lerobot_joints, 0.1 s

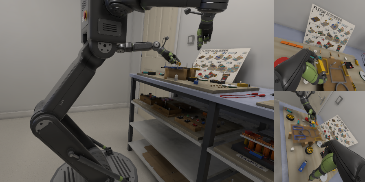R joints 82 52 -69 98 86 -68 1, 530 -189 1046, -1 0 -100, 72 69 0, 72, tips 15 -12 123, 15 105 124, 6 43 74, -10 40 66, -21 38 60. L joints 57 34 -53 72 77 -43 57, 661 120 956, 6 -83 -56, -96 -20 20, 41, tips 15 -8 124, 14 -83 126, 7 -45 63, -10 -43 56, -22 -42 51. Torso joints 431. Base. Camera -198 -823 957, 47 86 -20, 88 -46 6
{"right_j1.pos": 82.0, "right_j2.pos": 52.0, "right_j3.pos": -68.9, "right_j4.pos": 98.4, "right_j5.pos": 86.4, "right_j6.pos": -68.4, "right_j7.pos": 1.2, "right_grip.pos": 75, "right_thumb_x.pos": 15.1, "right_thumb_y.pos": -12.3, "right_thumb_z.pos": 123.0, "right_index_x.pos": 14.9, "right_index_y.pos": 105.4, "right_index_z.pos": 123.6, "right_middle_x.pos": 6.1, "right_middle_y.pos": 43.3, "right_middle_z.pos": 74.4, "right_ring_x.pos": -10.0, "right_ring_y.pos": 39.9, "right_ring_z.pos": 66.1, "right_little_x.pos": -21.2, "right_little_y.pos": 38.5, "right_little_z.pos": 60.3, "left_j1.pos": 57.4, "left_j2.pos": 34.5, "left_j3.pos": -53.1, "left_j4.pos": 71.9, "left_j5.pos": 76.7, "left_j6.pos": -42.8, "left_j7.pos": 56.9, "left_grip.pos": 43, "left_thumb_x.pos": 15.2, "left_thumb_y.pos": -7.8, "left_thumb_z.pos": 124.4, "left_index_x.pos": 14.4, "left_index_y.pos": -82.8, "left_index_z.pos": 125.6, "left_middle_x.pos": 6.7, "left_middle_y.pos": -44.6, "left_middle_z.pos": 62.7, "left_ring_x.pos": -10.1, "left_ring_y.pos": -43.4, "left_ring_z.pos": 55.7, "left_little_x.pos": -21.8, "left_little_y.pos": -41.7, "left_little_z.pos": 51.3, "t1.pos": 430.9, "forward.pos": 0.0, "left.pos": 0.0, "turn_left.pos": 0.0}

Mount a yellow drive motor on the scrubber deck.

{"right_j1.pos": 82.0, "right_j2.pos": 52.1, "right_j3.pos": -68.9, "right_j4.pos": 98.5, "right_j5.pos": 86.4, "right_j6.pos": -68.4, "right_j7.pos": 1.3, "right_grip.pos": 75, "right_thumb_x.pos": 14.9, "right_thumb_y.pos": -12.0, "right_thumb_z.pos": 123.1, "right_index_x.pos": 14.8, "right_index_y.pos": 105.7, "right_index_z.pos": 124.2, "right_middle_x.pos": 6.1, "right_middle_y.pos": 43.3, "right_middle_z.pos": 74.3, "right_ring_x.pos": -10.1, "right_ring_y.pos": 40.0, "right_ring_z.pos": 65.9, "right_little_x.pos": -20.6, "right_little_y.pos": 38.5, "right_little_z.pos": 60.7, "left_j1.pos": 54.7, "left_j2.pos": 27.0, "left_j3.pos": -46.4, "left_j4.pos": 60.2, "left_j5.pos": 93.6, "left_j6.pos": -40.1, "left_j7.pos": 29.1, "left_grip.pos": 27, "left_thumb_x.pos": 16.0, "left_thumb_y.pos": -26.4, "left_thumb_z.pos": 122.5, "left_index_x.pos": 16.0, "left_index_y.pos": -65.0, "left_index_z.pos": 123.6, "left_middle_x.pos": 6.7, "left_middle_y.pos": -44.6, "left_middle_z.pos": 62.6, "left_ring_x.pos": -10.2, "left_ring_y.pos": -43.7, "left_ring_z.pos": 55.5, "left_little_x.pos": -21.4, "left_little_y.pos": -41.6, "left_little_z.pos": 51.4, "t1.pos": 430.9, "forward.pos": 0.2, "left.pos": 0.0, "turn_left.pos": 0.0}
